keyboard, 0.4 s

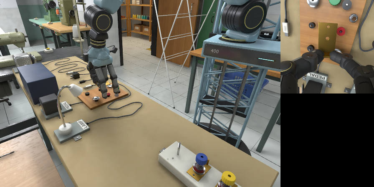R -196 339 717, -15 98 14, 70 21 -68, 9, tips 0 -18 174, 30 95 176, 0 14 177, -30 95 176. Camera 438, 0 49 87, 100 0 0

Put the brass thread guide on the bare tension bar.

> d61 r17 s53 k2 e28 l1 x9
